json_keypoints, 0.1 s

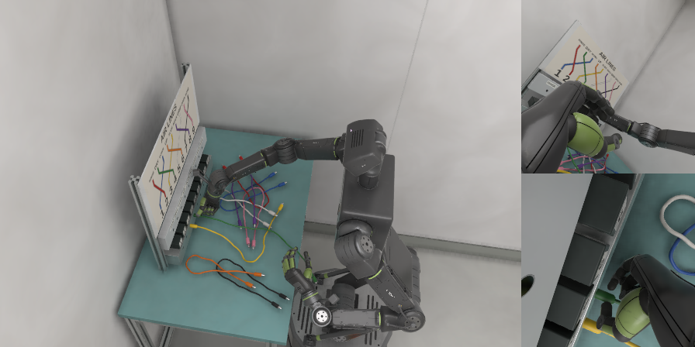R 666 -33 42, 38 73 -57, 4 -63 -78, 10, tips 16 29 107, 18 64 109, 6 45 64, -10 43 56, -23 41 51. L 211 182 251, 8 -99 7, -86 -11 -51, 29, tips 15 -25 125, 21 -69 125, 4 -69 125, -12 -69 122, -27 -71 109. Base. Camera 154 1072 1746, 13 -63 -77, -98 -19 -2
{"right": {"points": [619.8, -120.3, 110.4, 665.2, -23.8, 53.5, 666.3, -42.7, 30.2], "thumb": [16.1, 29.5, 106.6], "index": [17.6, 64.4, 109.1], "middle": [6.3, 44.6, 64.0], "ring": [-9.9, 43.0, 56.0], "little": [-22.5, 41.0, 51.0]}, "left": {"points": [201.2, 301.2, 242.4, 190.0, 179.3, 238.1, 232.0, 184.4, 263.1], "thumb": [15.3, -24.9, 124.5], "index": [21.0, -68.8, 125.3], "middle": [4.1, -69.1, 125.2], "ring": [-12.4, -69.3, 121.7], "little": [-27.4, -71.4, 109.3]}, "base": [0.0, 0.0, 0.000]}

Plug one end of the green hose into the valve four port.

{"right": {"points": [620.1, -120.0, 110.3, 665.2, -19.6, 58.1, 666.9, -46.0, 25.6], "thumb": [16.2, 20.7, 107.1], "index": [17.1, 69.9, 108.0], "middle": [6.3, 44.0, 70.0], "ring": [-9.9, 40.4, 62.6], "little": [-22.0, 40.0, 55.0]}, "left": {"points": [201.2, 301.1, 242.6, 190.0, 179.2, 238.1, 232.1, 184.4, 263.2], "thumb": [15.4, -24.6, 124.6], "index": [21.0, -68.6, 125.8], "middle": [4.1, -69.3, 125.3], "little": [-27.3, -71.0, 109.1]}, "base": [0.1, 0.0, 0.000]}
